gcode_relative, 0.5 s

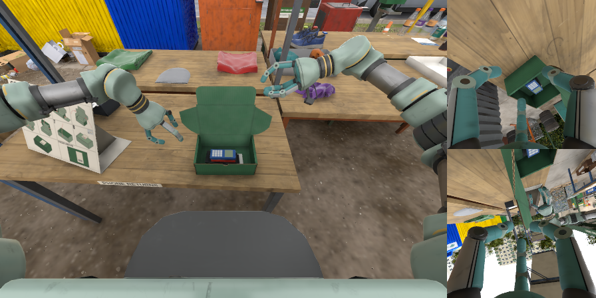R 604 -142 1098, 8 90 -43, -62 38 68, 32, tips 0 -24 147, 21 12 146, -21 12 147. L 532 194 946, 14 -36 -92, 98 -8 18, 77, tips 0 47 146, 40 -23 146, -40 -23 147. Base. Head 0 50. Camera 103 1 1378, 64 0 -77, 0 -100 0

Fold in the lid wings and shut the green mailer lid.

T1 G91 G1 X0.7 Y-0.4 Z-0.5 A0.0 B0.0 C0.0 S32.9
T2 G91 G1 X59.0 Y5.0 Z8.4 A-10.7 B-15.0 C-28.6 S77.5
